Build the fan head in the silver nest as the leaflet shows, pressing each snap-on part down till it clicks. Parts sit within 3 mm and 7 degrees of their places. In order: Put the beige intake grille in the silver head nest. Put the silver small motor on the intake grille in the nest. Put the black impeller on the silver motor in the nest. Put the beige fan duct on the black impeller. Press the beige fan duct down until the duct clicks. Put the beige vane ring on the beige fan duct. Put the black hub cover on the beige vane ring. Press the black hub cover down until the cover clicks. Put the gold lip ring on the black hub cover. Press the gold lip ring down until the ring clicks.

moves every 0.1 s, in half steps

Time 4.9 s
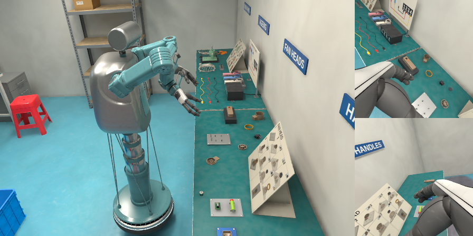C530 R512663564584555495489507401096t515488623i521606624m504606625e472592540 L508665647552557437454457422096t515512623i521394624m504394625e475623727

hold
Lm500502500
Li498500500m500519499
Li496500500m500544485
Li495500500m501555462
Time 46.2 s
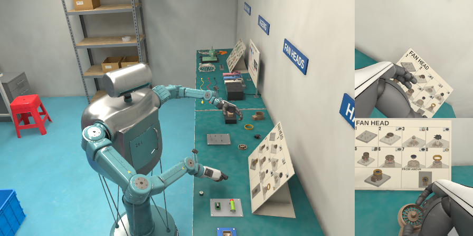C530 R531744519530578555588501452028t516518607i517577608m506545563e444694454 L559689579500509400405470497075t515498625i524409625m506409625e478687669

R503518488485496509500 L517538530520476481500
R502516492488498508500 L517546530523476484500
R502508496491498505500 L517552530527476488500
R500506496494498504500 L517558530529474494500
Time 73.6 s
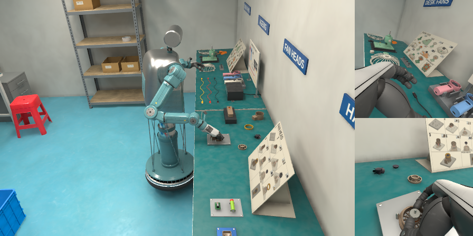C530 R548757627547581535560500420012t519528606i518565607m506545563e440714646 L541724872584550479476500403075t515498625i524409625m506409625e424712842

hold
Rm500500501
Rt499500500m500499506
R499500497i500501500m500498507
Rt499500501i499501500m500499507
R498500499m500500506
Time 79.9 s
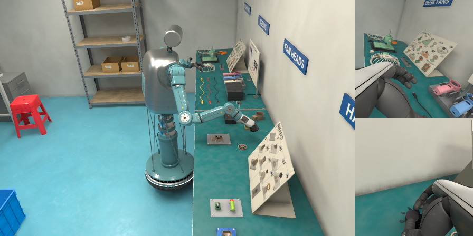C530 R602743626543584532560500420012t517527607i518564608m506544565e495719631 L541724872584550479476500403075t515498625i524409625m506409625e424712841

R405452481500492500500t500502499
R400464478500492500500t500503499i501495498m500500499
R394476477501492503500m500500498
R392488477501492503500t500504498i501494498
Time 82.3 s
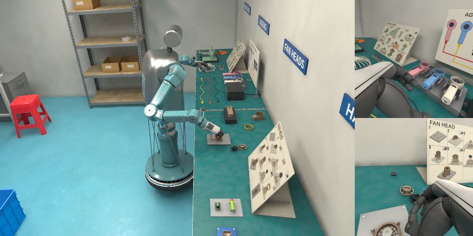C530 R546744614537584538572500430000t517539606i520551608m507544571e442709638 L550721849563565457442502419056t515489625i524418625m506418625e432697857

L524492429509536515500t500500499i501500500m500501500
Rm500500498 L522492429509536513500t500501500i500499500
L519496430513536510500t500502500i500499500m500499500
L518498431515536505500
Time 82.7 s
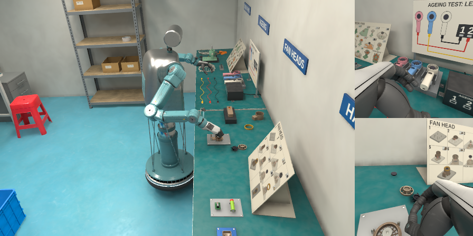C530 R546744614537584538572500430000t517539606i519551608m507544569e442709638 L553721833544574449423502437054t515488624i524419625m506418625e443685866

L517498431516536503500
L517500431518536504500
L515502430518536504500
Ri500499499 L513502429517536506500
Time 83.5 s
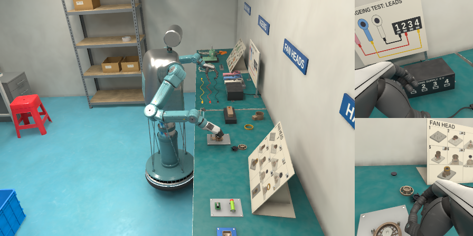C530 R546744614537584538572500430000t517539606i519551607m507544569e442709638 L557723803513588455401507485054t515488624i524419625m506419625e465696863

L498506424518536504500
L493508424517536506500
L490510425517536506500
L486512425517536506500
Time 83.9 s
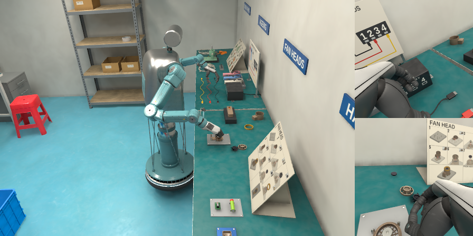C530 R546744614537584538572500430000t517539606i519551607m507544569e442709638 L555724790501593464400504508054t515488624i524419625m506419625e478702857

L486512425518534504500
L485514427516534503500
L483516426514536498500
L481516427514536493500
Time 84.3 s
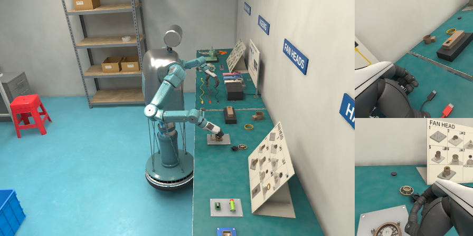C530 R546744614537584538572500430000t517539606i519551607m507544569e442709638 L551728774492597477406501534054t515488624i524419625m506419625e490705849

L478518428515536491500
L476520427515536491500
L474520428513534491500
L471520429513534491500
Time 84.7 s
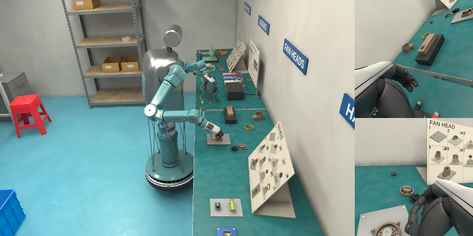C530 R546744614537584538572500430000t517539606i519551607m507544569e442709638 L546732758495599491420501560054t515488624i524419625m506419625e498708840

L470522431513534491500
L473520439512530492500
L481516456508522493500
L488510474504514495500
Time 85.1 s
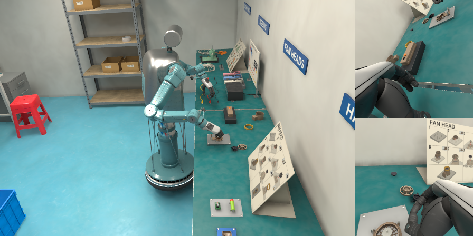C530 R546744614537584538572500430000t517539606i519551607m507544569e442709638 L541736747500600499433500574054t515488624i524419625m506419625e503711832

Rt500502499 L492506488
hold
L500500500
Ri500498499
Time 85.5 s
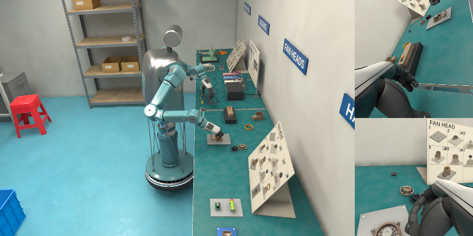C530 R546744614537584538572500430000t517539606i519551607m507544569e442709638 L540737746500600500434500575054t515488624i524419625m506419625e504711831

hold
hold
B500496497
B500488489
B500476478
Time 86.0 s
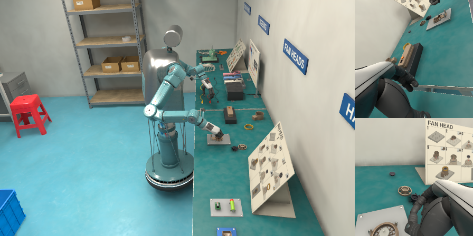C530 R544743612538585538571500429000t517539606i519551607m507544569e441709636 L541737743500600499435500576054t515488624i524419625m506419625e506711828

B499465468
B498455460
B498448453
B497442447
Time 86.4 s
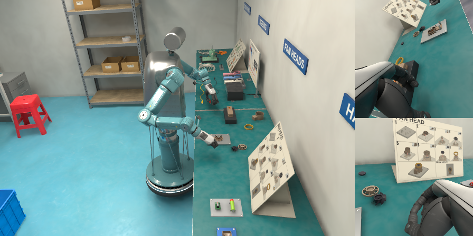C530 R533743583542584533562500422000t517539606i519551607m507544569e432709620 L544737715500600500444500583054t515488624i524419625m506419625e519711803

B496437443
B496435440
B497435440
B497436441
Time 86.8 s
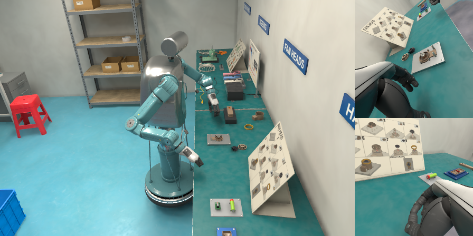C530 R511744548547584526549500413000t517539606i519551607m507544569e416709597 L544737676500600500458500591054t515488624i524419625m506419625e534711762

Ri500499499 B497440445
B497445450
B497453456
B498461464
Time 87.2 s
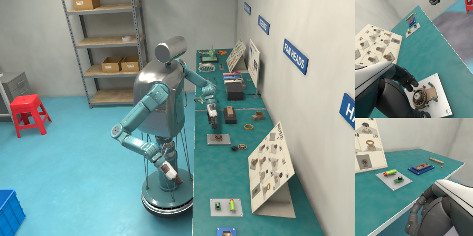C530 R481744513551584518533500405000t517539606i519551607m507544569e399708581 L536737633500600500475500597054t515488624i524419625m506419625e541711725

B499471474
B500482484
B500493493
hold
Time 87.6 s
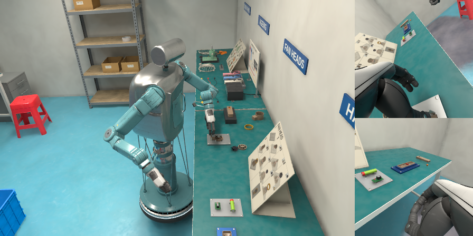C530 R470744503552584515527500404000t517539606i519551607m507544569e392709575 L531737620500600500480500598054t515488624i524419625m506419625e542711711

hold
hold
hold
hold
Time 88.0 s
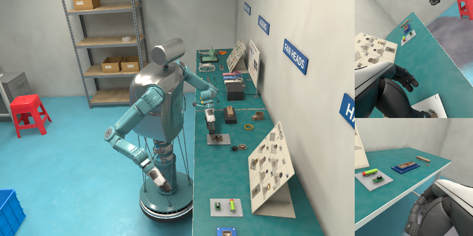C530 R471744503552584515527500404000t517539606i519551607m507544569e392709575 L532737620500600500480500598054t515488624i524419625m506419625e542711712

hold
L514498493
L529498485
L550500477
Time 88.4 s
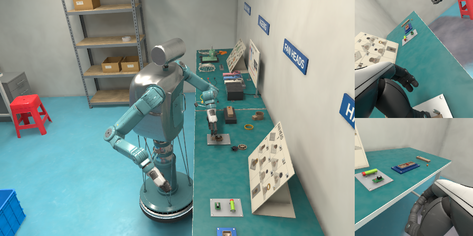C530 R470744503552584515527500404000t517539606i519551607m507544569e392709575 L535737618500600500480500598054t515488624i524419625m506419625e543710711

L567502469
L582506461500502500500
L588510457
L590518458
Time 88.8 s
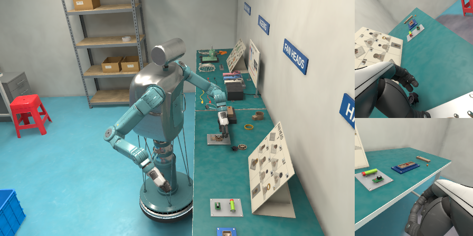C530 R470744503551584515527500404000t517539606i519551607m507544569e392709575 L553738610499600500481499598054t515488624i524419625m506419625e546706705

L587524459
L579528462
L568528467
L551522475499502497500
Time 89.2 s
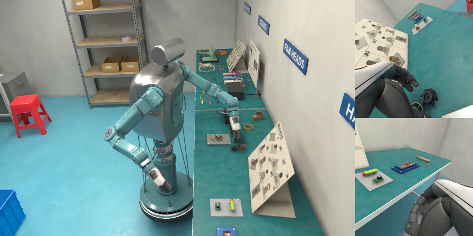C530 R470744503551584515527500404000t517539606i519551607m507544569e392709575 L567743603499600500481499598054t515488624i524419625m506419625e548704696

L534516485
L517508492
hold
hold
hold
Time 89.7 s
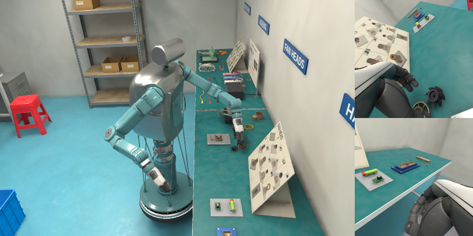C530 R470744503552584515527500404000t517539606i519551607m507544569e392709575 L572745601500600500482500598054t515488624i524419625m506419625e548703693

hold
hold
L493508497500494500500
L486518491500488500500
L480526486499484502500
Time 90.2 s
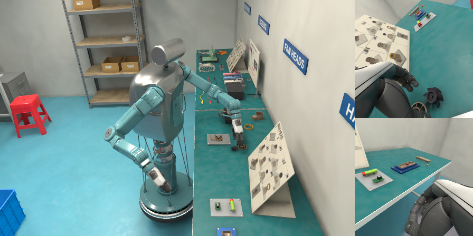C530 R470744503552584515527500404000t517539606i519551607m507544569e392709575 L571747600500600500478500598054t515488624i524419625m506419625e547704693

L480530486500484500500
L485528489500488500500
L490524493500494500500
L496522498
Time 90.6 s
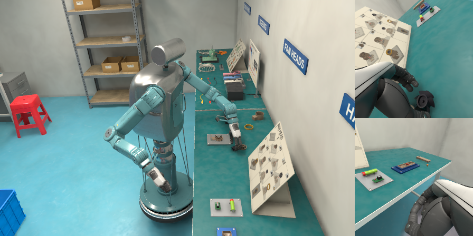C530 R470744503552584515527500404000t517539606i519551607m507544569e392709575 L567753598500600500470500595054t515488624i524419625m506419625e544708691

L500522500
L500520500
L498518499
hold
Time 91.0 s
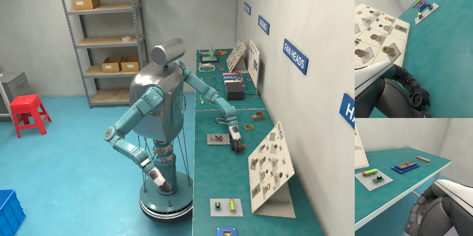C530 R470744503552584515527500404000t517539606i519551607m507544569e392709575 L567757598500600500470500595054t515488624i524419625m506419625e543709691

L500504500
L502500501
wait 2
L500500500
hold
L502500501
L502498501t500495500i500505500m500505500
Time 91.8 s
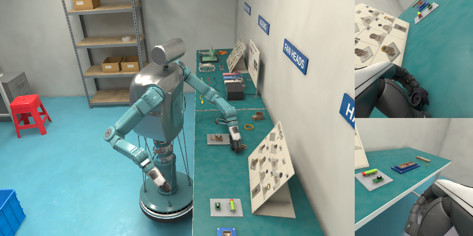C530 R470744503552584515527500404000t517539606i519551607m507544569e392709575 L567758598500600500470500595054t515488624i524419625m506419625e543709691

hold
Lt500495500i500505500m500505500
Lt500496500i500505500m500505500
Lt500501500i500505500m500505500
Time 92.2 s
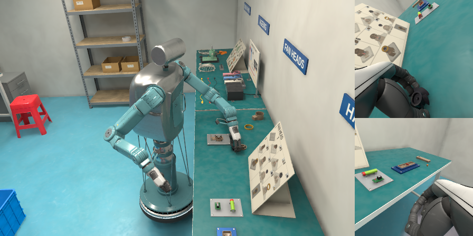C530 R470744503552584515527500404000t517539606i519551607m507544569e392709575 L567757598500600500470500595044t515483625i524424626m506424626e543709691

Lt500499500i500501500m500501500
Lt500493499i500501499m500501499
Lt501488498i499502499m500502498
Lt501488498i499504499m500504498
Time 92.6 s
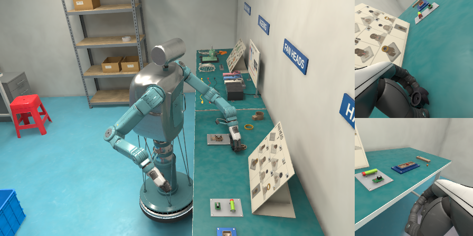C530 R470744503552584515527500404000t517539606i519551607m507544569e392709575 L567757598500600500470500595043t515482624i524425625m506425625e543709691

Li499506500m500506499
Ri500498500
hold
Ri500498499 Li500505499
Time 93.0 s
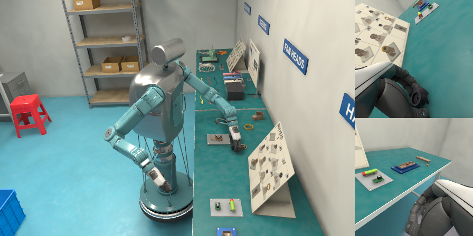C530 R470744503552584515527500404000t517539606i519551608m507544568e392709575 L567757598500600500470500595041t516482624i523426626m506425625e543709691

Rt501502500 L500498500
L500490500
L500484500
Rt500502499 L500484500
